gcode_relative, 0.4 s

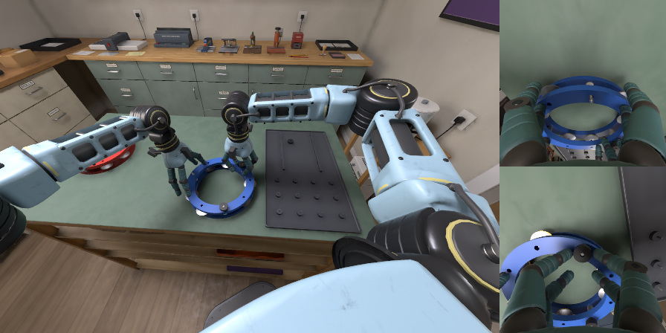R 475 -174 56, 0 0 -100, -76 -65 0, 28, tips 18 -22 131, 19 22 131, -19 22 131, -19 -22 131. L 517 -13 48, -13 -17 -98, 79 -61 0, 112, tips 19 66 131, 19 -66 131, -19 -66 132, -19 66 131. Base. Head -26 49. Camera 120 -35 496, 59 -29 -76, -44 -90 0

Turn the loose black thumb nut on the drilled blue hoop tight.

T1 G91 G1 X-2.2 Y-16.0 Z-0.1 A0.1 B-0.2 C49.4 S27.9
T2 M100 (middle) 0.0 0.1 -0.9
